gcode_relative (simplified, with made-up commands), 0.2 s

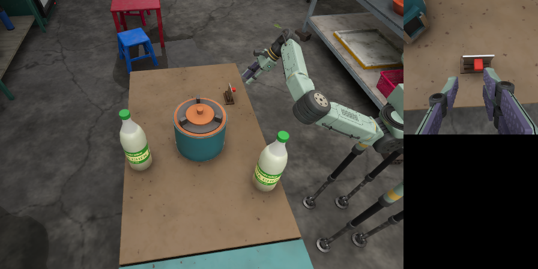R 688 -397 151, 57 -2 -82, 2 -100 4, 35. Base. Camera 984 548 919, -5 -62 -78, -100 7 1

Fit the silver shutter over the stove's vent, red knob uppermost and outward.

G91 G1 X4.1 Y-12.4 Z-22.0 A1.9 B-5.6 C2.5 S35.0
